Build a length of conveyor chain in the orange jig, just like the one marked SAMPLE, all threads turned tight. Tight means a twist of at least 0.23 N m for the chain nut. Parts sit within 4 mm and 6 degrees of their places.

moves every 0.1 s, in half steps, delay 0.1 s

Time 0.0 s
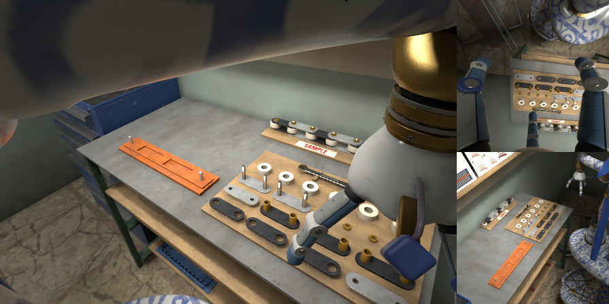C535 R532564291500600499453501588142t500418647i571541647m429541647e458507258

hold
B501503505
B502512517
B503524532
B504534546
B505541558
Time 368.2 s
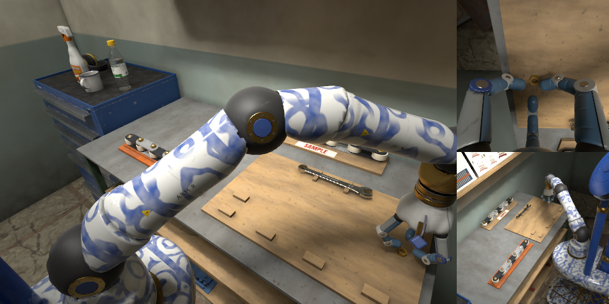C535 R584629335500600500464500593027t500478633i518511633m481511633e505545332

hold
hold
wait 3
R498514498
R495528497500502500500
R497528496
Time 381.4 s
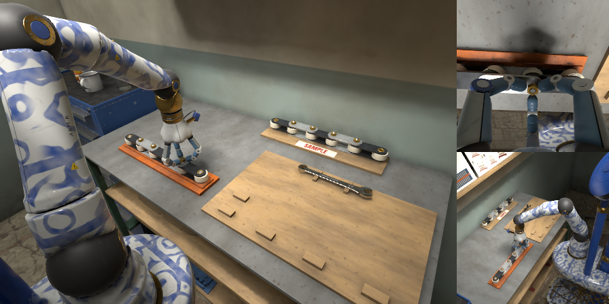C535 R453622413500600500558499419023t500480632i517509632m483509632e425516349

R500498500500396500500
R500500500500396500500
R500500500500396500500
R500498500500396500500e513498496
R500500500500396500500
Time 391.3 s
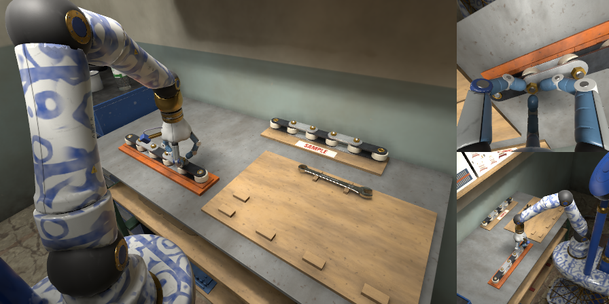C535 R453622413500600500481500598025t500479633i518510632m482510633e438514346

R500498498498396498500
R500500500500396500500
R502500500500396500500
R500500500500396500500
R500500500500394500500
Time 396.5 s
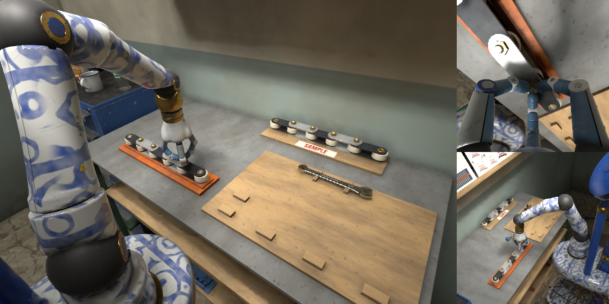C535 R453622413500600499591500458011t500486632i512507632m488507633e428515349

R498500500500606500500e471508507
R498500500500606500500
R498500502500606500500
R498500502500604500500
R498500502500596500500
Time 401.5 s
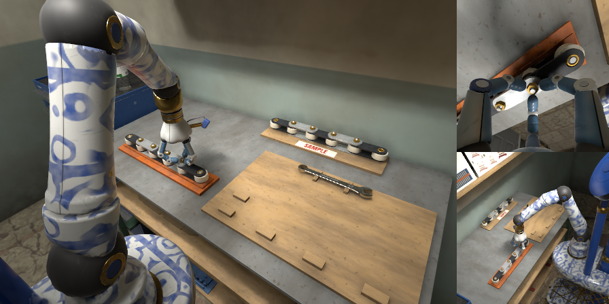C535 R453622413500600499475499403025t500480632i518510632m483510632e449514345

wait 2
Rt500505500i496498500m504498500
R498500500
Ri496498500
Rt500503500i496498500m504498500
Rt500503500i496498500m504498500
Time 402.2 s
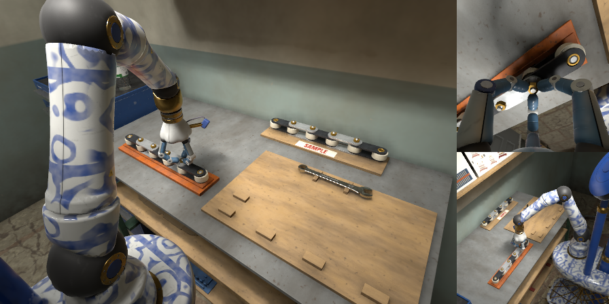C535 R453622413500600499475499403015t500485632i514508632m487508632e449514345

R500500500502504500500t500501500i498499500m504498500
R500500500502524500500m501499499
R500500500500546500500t500502498i495497496m504497496
R500500500500572500500t500505497i492496494m507495494
R500500500500592500500t500506497i491496494m508495494
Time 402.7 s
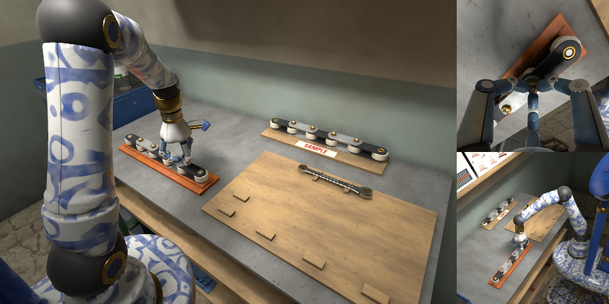C535 R453622413501600500444500417012t500486632i513507632m488507632e448514345

R500500500500600502500t500505497
R500500500500602502500
R500500500500602500500
R500500500500602500500
R500500500500602500500e478500504
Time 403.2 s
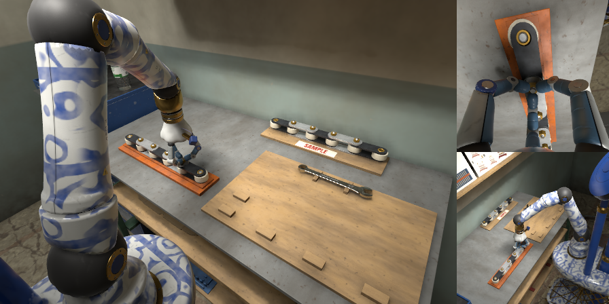C535 R453622413500600500400500500012t500486632i512507632m488506632e445514345

R500500500500602500500
R498500500500602500500
R498500500500602500500
R498500500500602500500
R500500500502602500500
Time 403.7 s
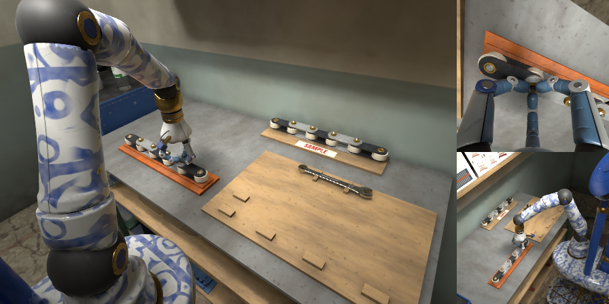C535 R453622413500600499444501583012t500486632i512507632m488506632e440514346

R500500500502602500500
R498500500500602500500
R498500500500602502500
R498500500500602502500
R498500500500602500500e479502506
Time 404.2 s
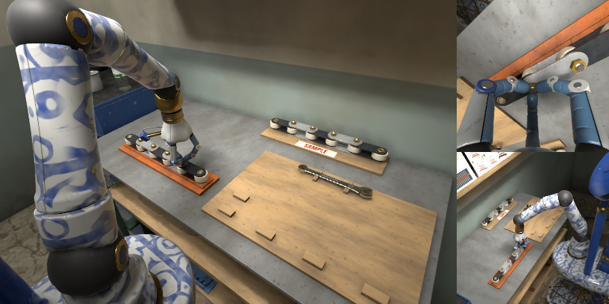C535 R453622413500600500538500593012t500486632i512507632m488506632e437514347

R498500500500602500500
R498500500502602500500i494495495
R498500500500602500500
R498500500500602500500
R498500500500602500500
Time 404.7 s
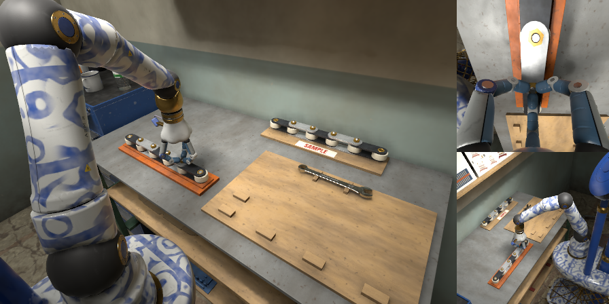C535 R453622413500600499598500520011t500486632i512507632m488507632e432515348

R498500500502602500500
R498500500502602500500e474506504
R498500502500602500500
R498500502500602500500
R498500502500602500500
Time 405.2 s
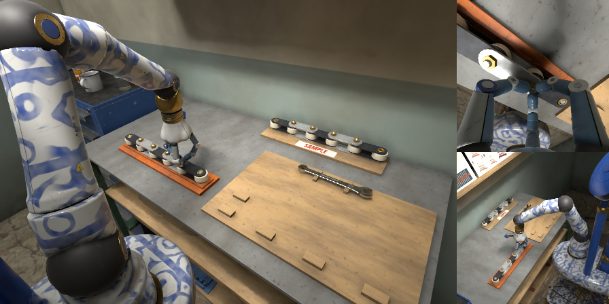C535 R453622413500600500571499430011t500486631i512507632m488507632e426516349

R498500500500602500500
R498500500500602500500
R498500502500596500500
R498500502500558500500
R498500502500520500500
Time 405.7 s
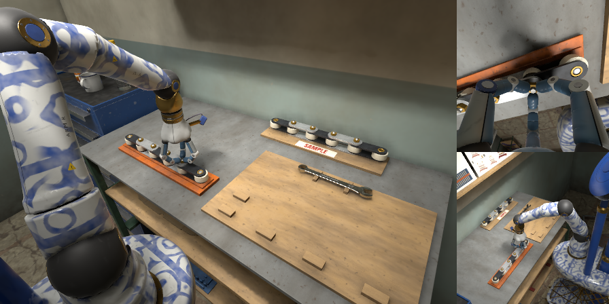C535 R453622413500600499495499400011t500486631i513507632m489507632e420518351

hold
hold
Rt500503498i494495496m506497495
R498500500500496500500t500501500i498498499m502499499
R498500500500492500500t500499500i501500500m499500500
R498500502500488500500t500498500i501501500m499501500
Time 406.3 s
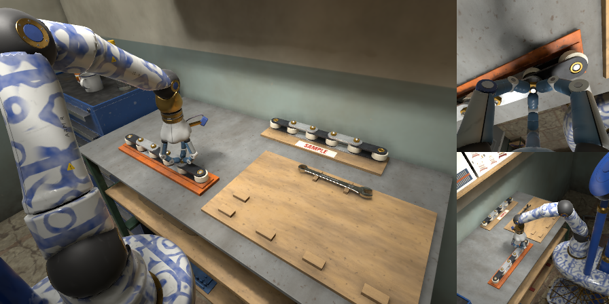C535 R453622413500600499494500400012t500486632i513507632m489507632e420518351

R500502502500472500500t500497500i502501500m497501500
R500502500500452500500t500497500i502501500m497502500
R500500500500430500500t500496500i504502500m496502500
R502500500500412500500m497502500
R502500500500404500500i503501500
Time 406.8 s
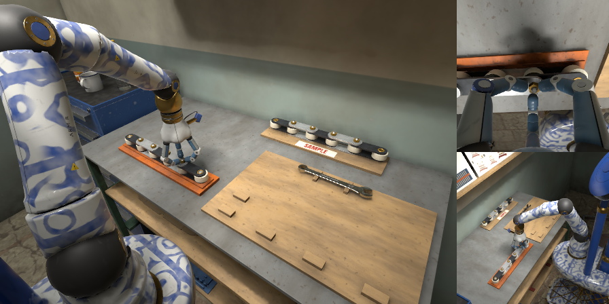C535 R453622413500600499547499412021t500481632i517510632m485509632e424517350

R500498500500404500500i501500500m498501500
R500498500500404500500
R500500500500404500500t500499501m499501501
R500500498500404500500
R502500500500404500500e511496496
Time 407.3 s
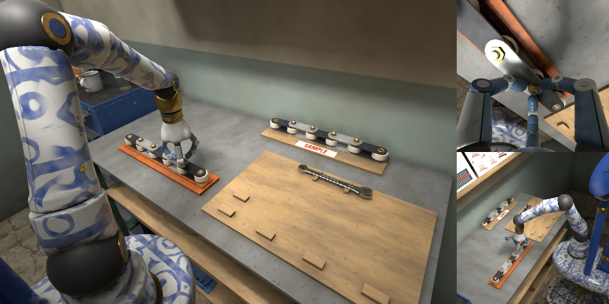C535 R453622413500600499599500484024t500480632i518510632m483510633e430515348

R502500500500404500500
R500500500500410500500
R500498500500444500500
hold
R500500500500498500500
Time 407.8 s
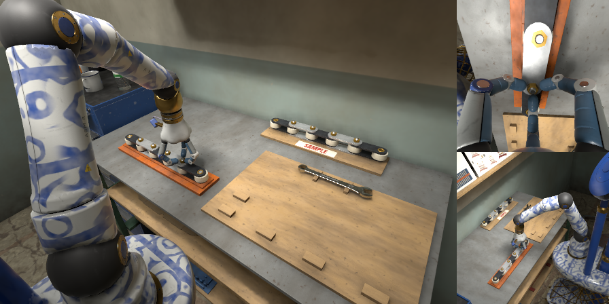C535 R453622413500600500589500545025t500480632i518510632m483511633e433514348

hold
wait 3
R502500498500498500500
R504502497500496500500
hold
hold
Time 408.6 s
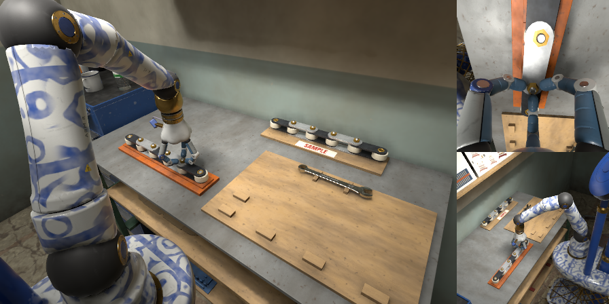C535 R453623413500600500589500546025t500480632i518510632m483511633e433514348

hold
Rt500505500i496498500m504497500
hold
Rt500505500i496498500m504497500
Rt500504500i496498500m505497500
Rt500499500i496498500m505497500
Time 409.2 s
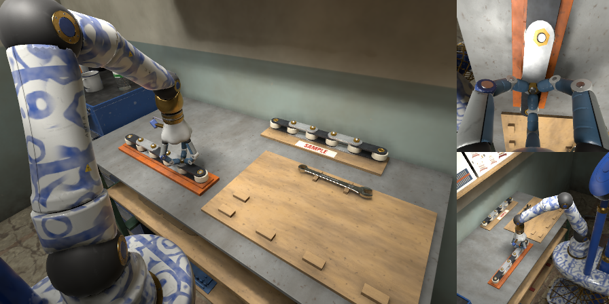C535 R453623413500600500589500546015t500485633i514508632m487508633e433514348

Ri496498500m501500500
Rt500506495i492496494m508495493
Rt500514491i485491486m516491485
Rt500515490i482490483m519489482
Rt500511493i485491488m516491487
Rt500511493
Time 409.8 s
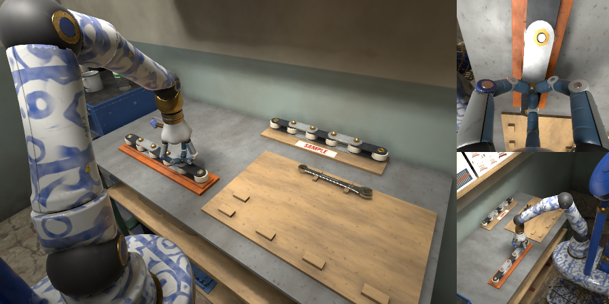C535 R453623413500600500589500546011t500486632i512507632m489507632e433514348

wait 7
R502502500
hold
Rt500512492i484491486m517491486
Rt500514491i482490484m519490484
Rt500515489i480489481m521489481
Rt500516488i479488480m521488480
R502502500500512500500
R502502500500528500500
R502502500500544500500
R502502500500556500500
R500502500500558500500
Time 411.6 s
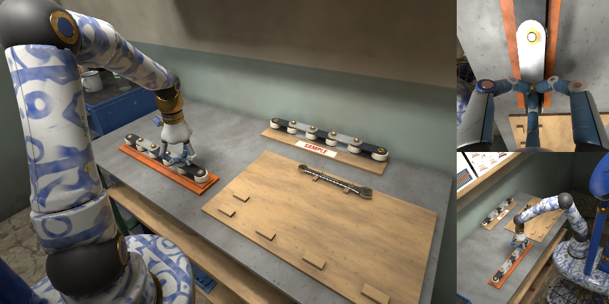C535 R453623413500600500597500523011t500486632i512507632m489507632e432515348

R502502500500554500500
R502502500500546500500
R502502500500540500500
R502502500500536500500
R502502500500536500500
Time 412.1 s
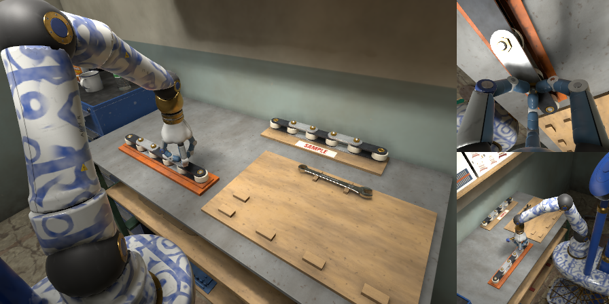C535 R453623413500600499598500479011t500486632i512507632m489507632e430515349

R502502500500536500500
R502502500500536500500
R502502500500536500500
R502502500500536500500
R502502500500536500500
